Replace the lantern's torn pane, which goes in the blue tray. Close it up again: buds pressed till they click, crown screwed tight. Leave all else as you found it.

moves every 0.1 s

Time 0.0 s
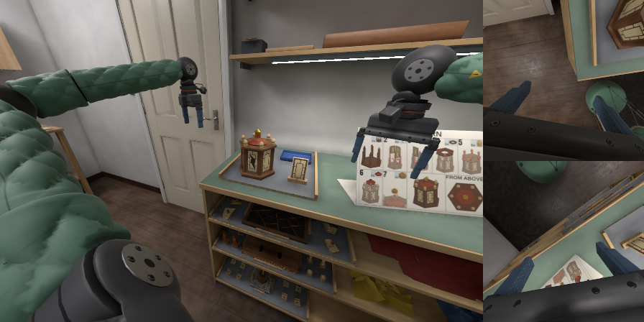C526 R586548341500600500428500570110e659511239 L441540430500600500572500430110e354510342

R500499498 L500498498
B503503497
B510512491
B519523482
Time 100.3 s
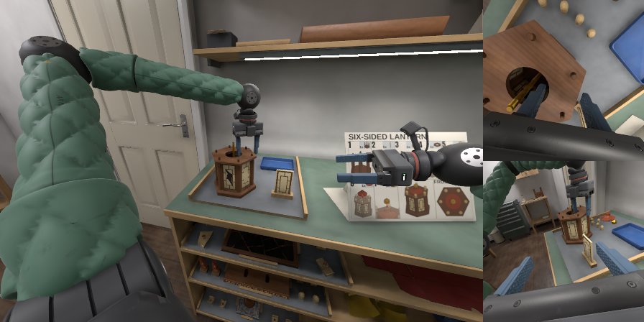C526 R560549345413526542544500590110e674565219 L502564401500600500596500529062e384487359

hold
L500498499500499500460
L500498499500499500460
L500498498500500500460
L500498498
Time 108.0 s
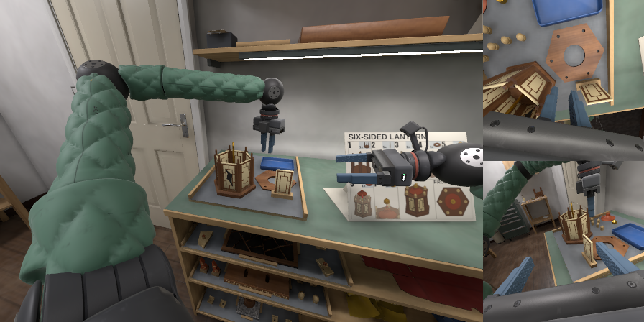C526 R560549345413526542544500590110e674565219 L520558397500600500577500436020e397497374

L470481485500519501500
L470482485500519500500
L471484486500519500500
L471486487500519501500e480526499
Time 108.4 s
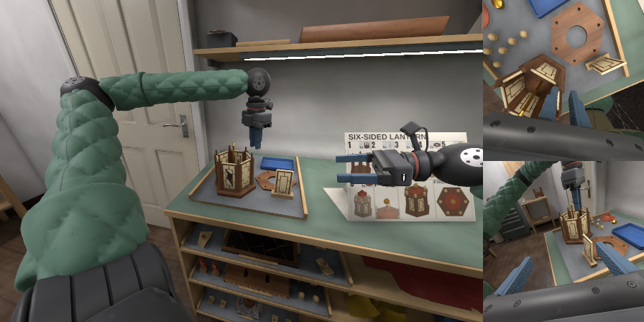C526 R560549345413526542544500590110e674565219 L507552392501600501556500417020e384507371

L472487487500519501500
L474489487500519501500
L475491488500519500500
L476494488500519500500
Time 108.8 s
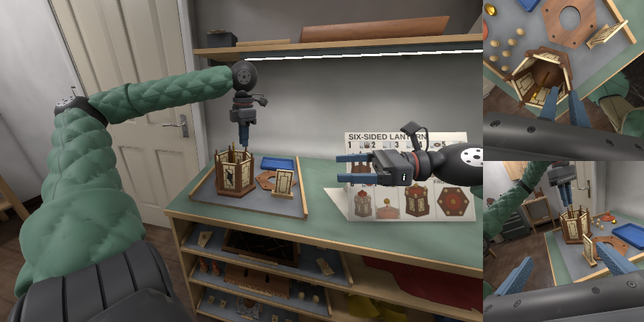C526 R560549345413526542544500590110e674565219 L497548387501600501531500405020e375519370

L477496489500519501500
L479499489500519501500
L481503490500519501500
L483508491500519500500
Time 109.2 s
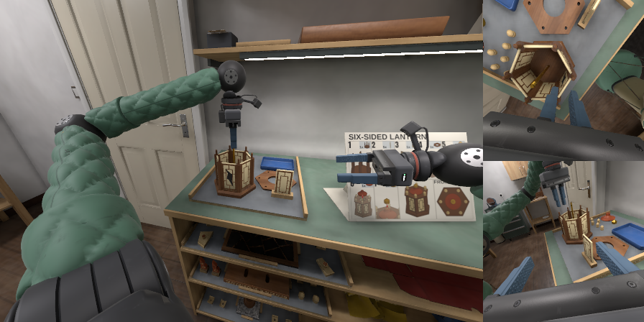C526 R561549345413526542544500590110e674565219 L488549383501600501504501400020e370532369

L486512493500519500500
L490518494500519501500
L494521495500518501500
L497514497500511500500
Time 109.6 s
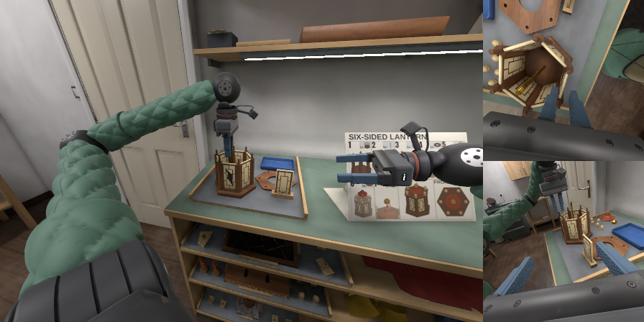C526 R561549345413526542544500590110e674565219 L485557382500600500478500402020e367544370

hold
hold
hold
L500509498500500501500
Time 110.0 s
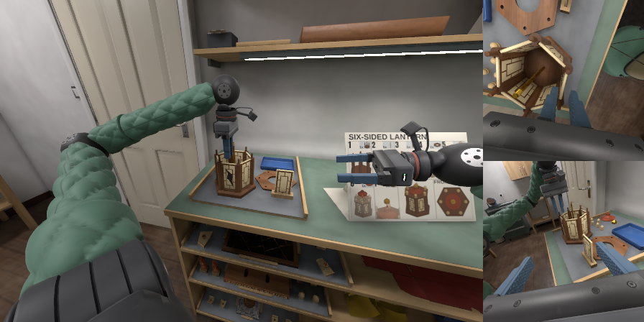C526 R561549345413526542544500590110e674565219 L484558382501600500477501403020e367546370

L499519499
L499524499
L499521499
L500515499500499501500
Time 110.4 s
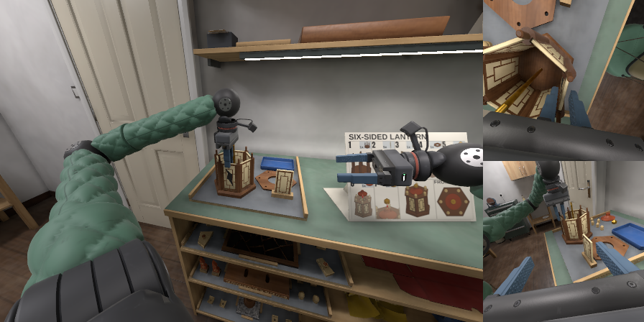C526 R561549345413526542544500590110e674565219 L484567382500600500477500403020e366553369

L500508498
hold
hold
hold
L500499499500500500480
